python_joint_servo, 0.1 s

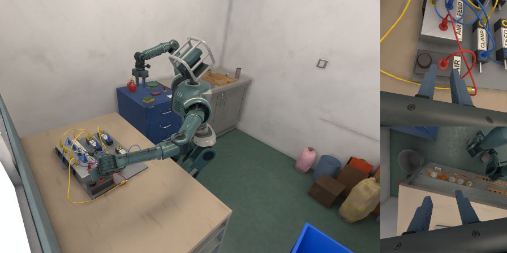R joints -9 140 25 115 -42 77 158, 360 -260 263, 3 0 -100, -85 53 -2, 40. L joints 89 66 -89 52 128 -81 -76, 542 481 117, 30 -56 -77, -86 -51 3, 24. Torso joints 368. Base. Camera 340 1208 817, -22 -82 -52, -97 21 8
right.servo_j([-0.159, 2.438, 0.441, 2.015, -0.735, 1.339, 2.754])
right.gripper.move(0.040)
left.servo_j([1.552, 1.154, -1.556, 0.907, 2.240, -1.411, -1.333])
left.gripper.move(0.024)
torso.move(0.368)
base.move(0.000, 0.000, 0.000)

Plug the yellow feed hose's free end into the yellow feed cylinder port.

left.servo_j([1.637, 1.110, -1.590, 0.859, 2.119, -1.420, -1.032])
